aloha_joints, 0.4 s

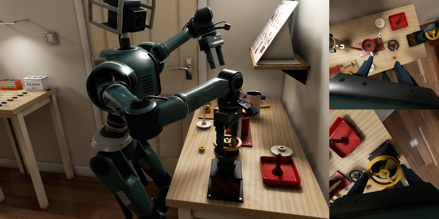R joints 90 54 -83 105 -88 97 -104, 451 -246 192, 0 1 -100, -42 -91 -1, 90. L joints 120 41 -83 115 -73 90 48, 395 101 368, 30 -17 -94, -49 -87 0, 60. Torso joints 405. Base. Camera 456 -1024 633, -24 89 -38, 97 24 -6
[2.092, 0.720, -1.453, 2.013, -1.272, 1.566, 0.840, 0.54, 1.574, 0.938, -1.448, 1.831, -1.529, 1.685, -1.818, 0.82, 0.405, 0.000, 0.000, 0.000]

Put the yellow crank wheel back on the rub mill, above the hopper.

[2.091, 0.720, -1.453, 2.012, -1.272, 1.566, 0.839, 0.54, 1.562, 0.938, -1.453, 1.833, -1.541, 1.672, -1.818, 0.73, 0.405, 0.000, 0.000, 0.000]
